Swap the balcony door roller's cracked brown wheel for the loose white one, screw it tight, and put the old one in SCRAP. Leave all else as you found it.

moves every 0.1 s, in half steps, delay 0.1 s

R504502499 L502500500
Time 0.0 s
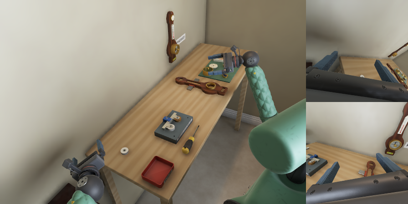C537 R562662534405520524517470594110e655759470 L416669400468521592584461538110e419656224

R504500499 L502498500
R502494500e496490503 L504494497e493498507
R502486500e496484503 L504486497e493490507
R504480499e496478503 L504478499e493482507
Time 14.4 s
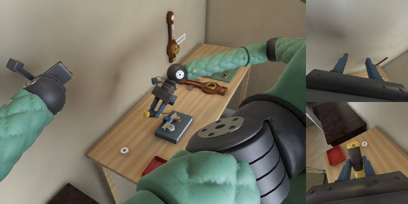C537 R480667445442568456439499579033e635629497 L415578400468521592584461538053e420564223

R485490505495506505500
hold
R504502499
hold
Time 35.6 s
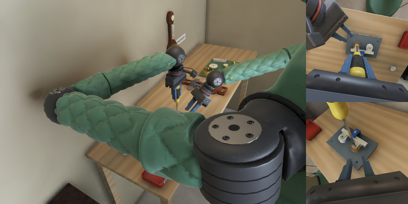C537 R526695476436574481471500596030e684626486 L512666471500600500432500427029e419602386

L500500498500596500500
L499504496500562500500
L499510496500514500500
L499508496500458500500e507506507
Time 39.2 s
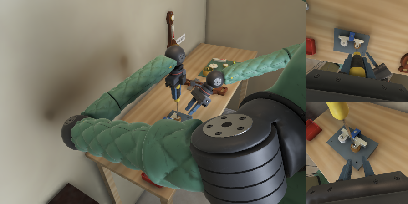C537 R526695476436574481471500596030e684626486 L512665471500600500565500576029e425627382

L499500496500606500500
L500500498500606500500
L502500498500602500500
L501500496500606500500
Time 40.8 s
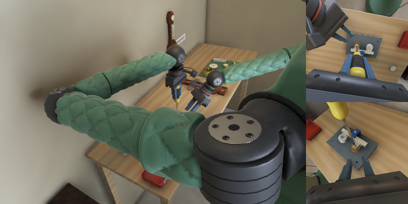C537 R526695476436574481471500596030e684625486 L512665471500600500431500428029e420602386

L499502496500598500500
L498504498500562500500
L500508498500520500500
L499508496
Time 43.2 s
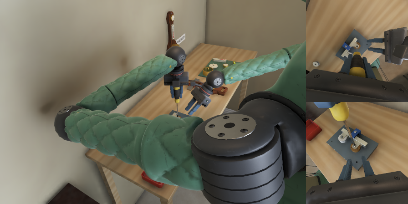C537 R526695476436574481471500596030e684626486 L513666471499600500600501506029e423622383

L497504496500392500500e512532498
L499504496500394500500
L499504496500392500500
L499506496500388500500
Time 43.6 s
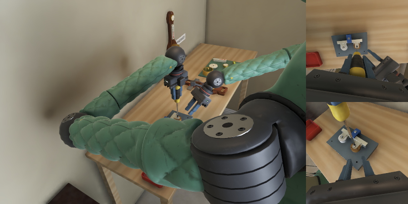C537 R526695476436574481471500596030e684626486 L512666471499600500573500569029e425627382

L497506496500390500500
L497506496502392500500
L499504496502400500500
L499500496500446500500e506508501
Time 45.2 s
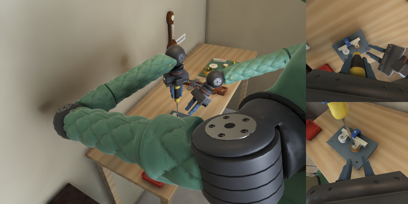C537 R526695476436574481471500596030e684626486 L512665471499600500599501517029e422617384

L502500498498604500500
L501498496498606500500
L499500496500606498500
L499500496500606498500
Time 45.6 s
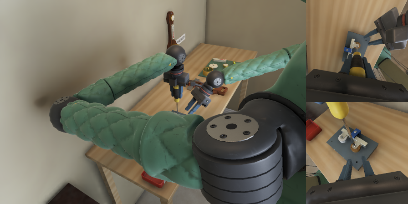C537 R526695476436574481471500596030e684626486 L513665471499600500581501441029e421610385

L499500496500606500500
L499500496500606500500
L500500498500606500500
L499502496500606500500
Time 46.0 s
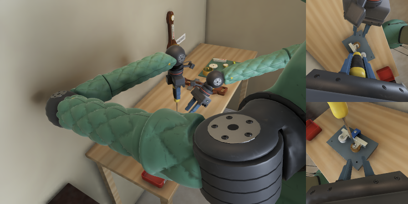C537 R526695476436574481471500596030e684626486 L512665471500600500515500401029e420605386

L499500496500606500500
L499500496500604500500
L499500496498606500500
L500498498498604500500
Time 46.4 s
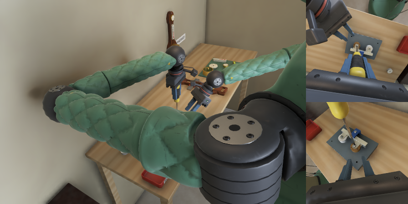C537 R526695476436574481471500596030e684626486 L512665471500600500439500421029e419601386

L500500498500606500500
L499504496500582500500
L499508496500540500500
L499508496500486500500e503500504
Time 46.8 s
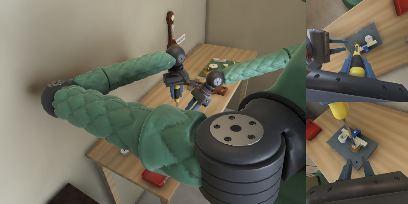C537 R526695476436574481471500596030e684626486 L512666471500600500402500482029e419597387

L499506496500432500500
L499504496500402500500
L500504498500392500500
L500504498500392500500
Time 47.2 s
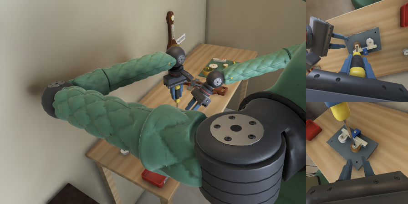C537 R526695476436574481471500596030e684625486 L513666471500600500416500446029e419598387

L499504496500390502500
L499504496500390502500
L497504496500392500500
L497504496500392500500
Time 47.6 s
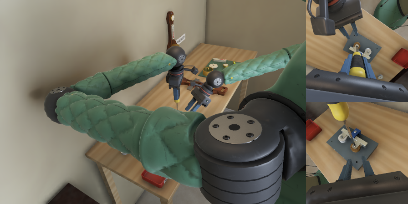C537 R526695476436574481471500596030e684625486 L513666471500600500481500402029e420603386

L499504496500392500500
L499504496500392502500
L499504496500390500500
L499504496500388500500
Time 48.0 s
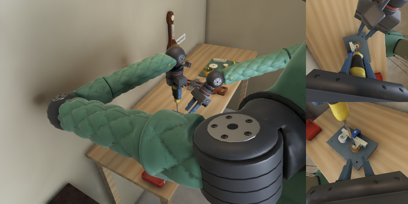C537 R526695476436574481471500596030e684625486 L513666471500600500557501418029e420609385

L499504496500390500500
L499504496500392500500
L497504496500390500500
L497504496500392500500
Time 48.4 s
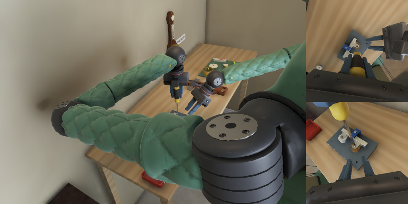C537 R526695476436574481471500596030e684625486 L512666471499600500599501486029e422615384

L497504496500390500500e510530498
L499504496500392500500
L499504496500390500500
L499506496500390500500
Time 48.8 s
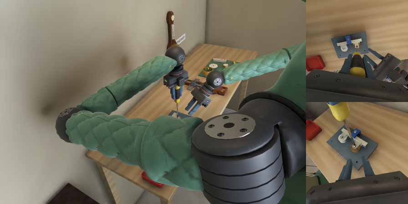C537 R526695476436574481471500596030e684626486 L512666471499600500579500562029e423622383

L497506496500390498500
L497504496500390500500
L499504496500392500500
L499506496500414500500
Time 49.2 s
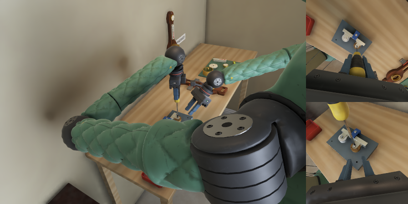C537 R526695476436574481471500596030e684626486 L512666471500600500510500599029e426630381

L499506496502456500500
hold
L499506496
hold
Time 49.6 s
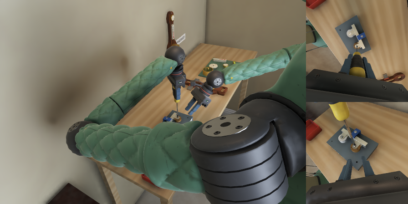C537 R526695476436574481471500596030e684626486 L512666471500600500471500596029e428634381

L499502496500504500500
L499496496500510500500
L499492496500536500500
L500494498500572500500
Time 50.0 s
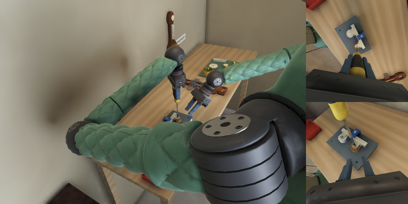C537 R526695476436574481471500596030e684626486 L512666471500600500475500597029e427634381

L500498498500596500500
L502498498500602500500
L500498498500606500500
L500500498500608500500
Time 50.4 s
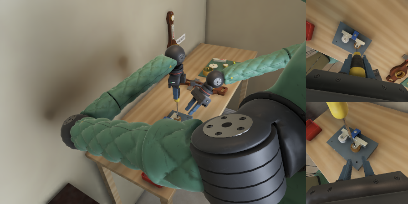C537 R526695476436574481471500596030e684626486 L512665471499600500538500592029e425627382

L499500496500604500500
L499500496500604500500
L500500498500606500500
L502500498500606500500
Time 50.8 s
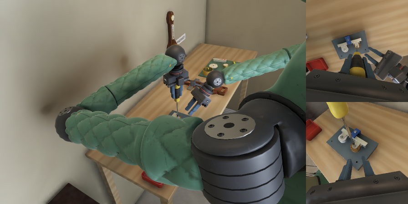C537 R526695476436574481471500596030e684626486 L512665471499600500593501536029e423619383

L501500496500604500500
L499500496498606498500
L499500496498604500500
L500500498500606500500
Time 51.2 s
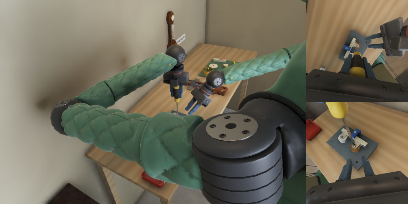C537 R526695476436574481471500596030e684626486 L512665471500600500591500459029e421613385

L501500496500606500500
L499500496500604498500
L499500496500606498500
L499500496500606500500
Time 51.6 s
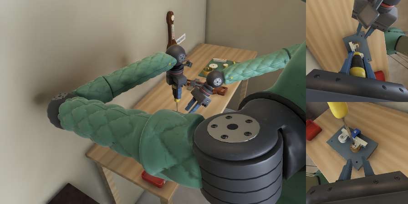C537 R526695476436574481471500596030e684626486 L513665471500600500533500406029e420607385

L499500496500606500500
L499500496500606500500
L499498496500606500500
L499500496500606500500e501476508
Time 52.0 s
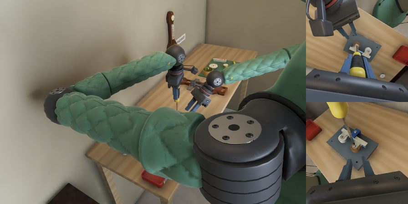C537 R526695476436574481471500596030e684626486 L512665471500600500456500410029e419602386

L500502498500606500500
L498500498500604500500
L499504496500580500500
L499506496500538500500
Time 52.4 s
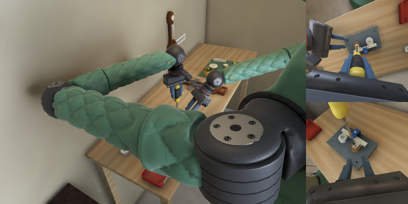C537 R526695476436574481471500596030e684625486 L512665471500600500403500477029e419597387

L499508496500486500500
L500506498500434502500
L500504498500402502500
L499504496500392500500
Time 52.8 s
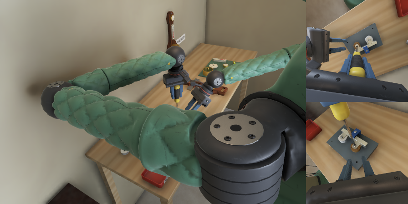C537 R526695476436574481471500596030e684625486 L512666471500600500406500465029e419598387

L499504496500392500500
L499504496500390500500
L499504496500392500500e506524501
L499504496500392500500
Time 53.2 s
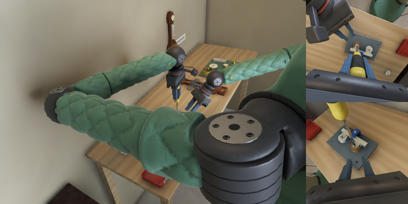C537 R526695476436574481471500596030e684625486 L513666471500600500461500408029e420603386

L499504496500390500500
L499504496500390500500
L499504496500390500500
L498504498500392500500
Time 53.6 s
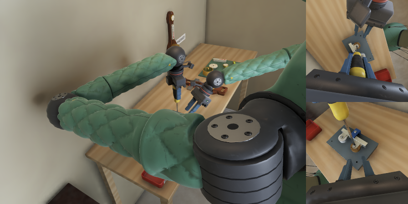C537 R526695476436574481471500596030e684625486 L513666471500600500540500408029e420608385

L499504496500392500500
L499504496500390500500
L499504496500390500500e510528500
L497504496500392500500
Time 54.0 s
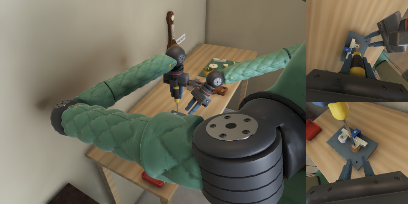C537 R526695476436574481471500596030e684625486 L513666471500600501594501466029e421615384

L497504496500390500500
L497504496500390500500
L497504496500388500500
L499504496500390500500
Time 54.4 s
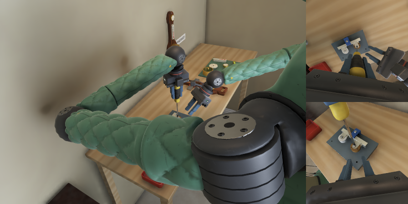C537 R526695476436574481471500596030e684625486 L512666471499600500590500544029e423621383

L499504496500392500500
L497504496500392500500
L497504496502390500500
L499504494502392500500
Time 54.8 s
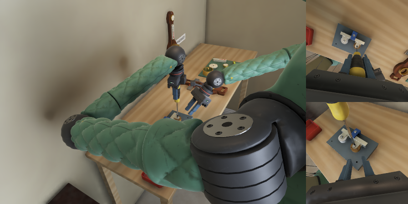C537 R526695476436574481471500596030e684625486 L512666471499600500529500596029e426629382

L499502496500418500500
L499496496500472498500
L499492496500526500500
L500494498500570500500
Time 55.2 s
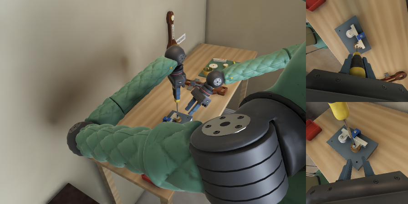C537 R526695476436574481471500596030e684625486 L512666471500600500476500597029e428635380

L500498498500596500500
L500498498500606500500
L502500498500606500500
L500500498500604500500
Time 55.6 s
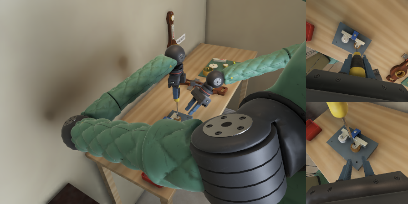C537 R526695476436574481471500596030e684625486 L512665471500600500540500592029e425627382

L499500496498606500500
L499500496500606500500
L500500498500604498500
L501500496500604498500
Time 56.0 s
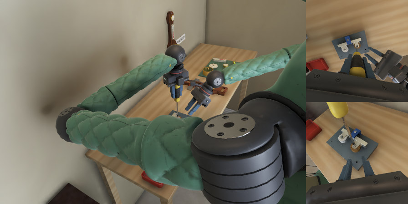C537 R526695476436574481471500596030e684625486 L512665471499600500593501536029e423620383

L501500496500606500500
L499500496500604500500
L500500498500606500500
L500500498500606500500
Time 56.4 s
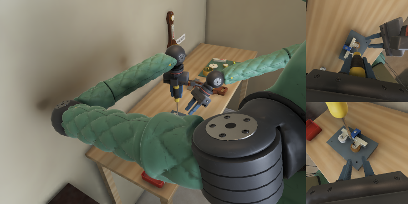C537 R526695476436574481471500596030e684625486 L512665471500600500591500458029e421613384

L501500496500604500500
L499500496500604500500
L499500496500606500500
L499500496500606500500
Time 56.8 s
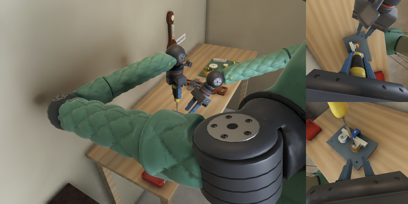C537 R526695476436574481471500596030e684625486 L513665471500600500534500406029e420608385

L499498496500606500500
L499500496498606500500
L499500496498606500500
L500500498500606500500
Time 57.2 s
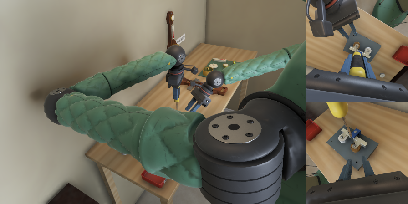C537 R526695476436574481471500596030e684625486 L512665471500600500456500410029e420602386

L499502496500604500500
L497500496500604500500
L497502496500582500500
L500508498500538500500
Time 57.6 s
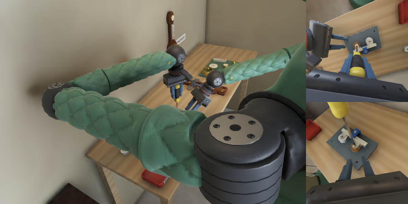C537 R526695476436574481471500596030e684625486 L512665471500600500405500470029e419598387

L500508498
hold
L499504496
hold
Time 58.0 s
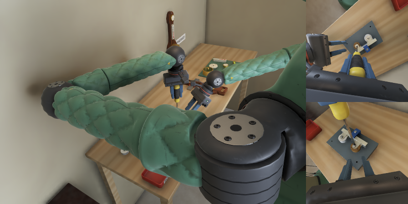C537 R526695476436574481471500596030e684625486 L512666471500600500401500486029e419598387

hold
L500504498500458500500e505504505
L500504498500414500500
L499504496500400502500
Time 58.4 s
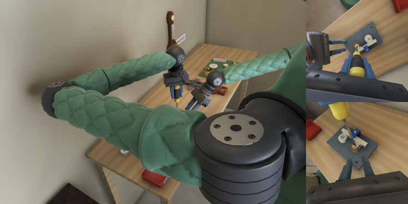C537 R526695476436574481471500596030e684625486 L512666471500600500404500474029e419598387

L499504496502396502500
L499504496502394500500
L500504498500396500500
L500504498500394500500
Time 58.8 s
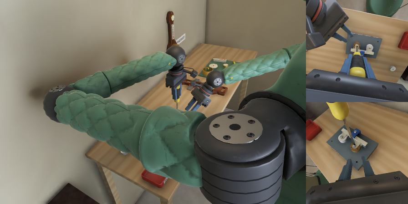C537 R526695476436574481471500596030e684625486 L513666471500600500448500415029e420602386

L499504496500394500500
L499504496500398500500
L499504496500398502500
L499504496500398500500
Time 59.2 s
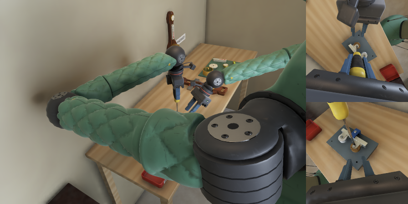C537 R526695476436574481471500596030e684625486 L513666471500600500523500403029e420607385

L497504496500394500500
L497504496500396500500
L499504496500398500500
L499504496500394500500
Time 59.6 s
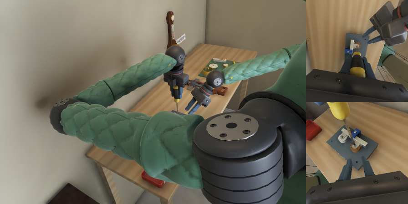C537 R526695476436574481471500596030e684625486 L512666471500600500584500445029e421613384

L499506496500396500500e511526502
L499506496500396500500
L499504496500396500500
L497504496500396500500
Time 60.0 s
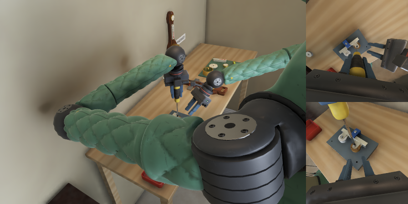C537 R526695476436574481471500596030e684626486 L512666471499600500598500520029e423619383

L497504496500396500500
L497506496500396500500
L497506496500404500500
L499506496500440500500
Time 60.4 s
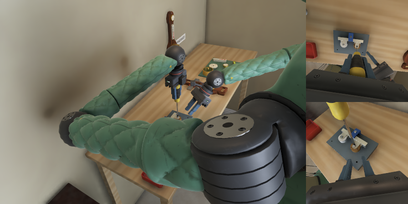C537 R526695476436574481471500596030e684626486 L512666472499600500556500583029e425626382

L499506496500476500500
hold
hold
L499498496
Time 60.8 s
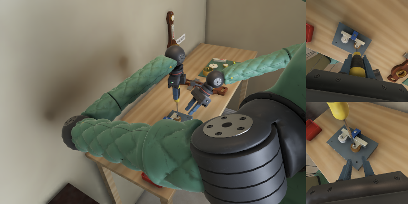C537 R526695476436574481471500596030e684626486 L512666471500600500532500595029e426629382

L499488496
L499476496
L499464492e488456510
L488446476e469430499
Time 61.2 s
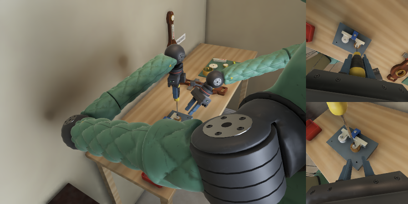C537 R526695476436574481471500596030e684626486 L512663471500600500532501595029e425628382

R499500496500502500494 L472430458500498500500e462440480
R497502494499506496500 L459436438500496500500e450438460
R493500495498510490500 L450446421500496500500e439430440
R487500496499516484500 L445452416500496500500e441446427
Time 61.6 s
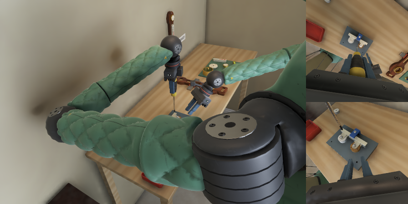C537 R526695476436575481473501596024e683626486 L507650463499600500531500595029e416614377

R483500495498524478500 L445452416500496500500
R481500495497530472500 L447454418498496500500
R479498494496536468500 L447452416498496500500
R478498492496538466500 L446452414
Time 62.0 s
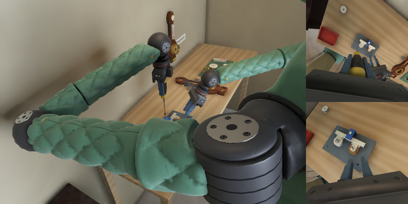C537 R522695475446584490490506599024e676628489 L495639446499600500528500596029e405604361

R478498490496538466500 L447454416500496498500
R478498490496538464500e405506525 L444452414
R480498489496538464500 L447454416500496500500
R480496491496536466500 L447454420498496500500
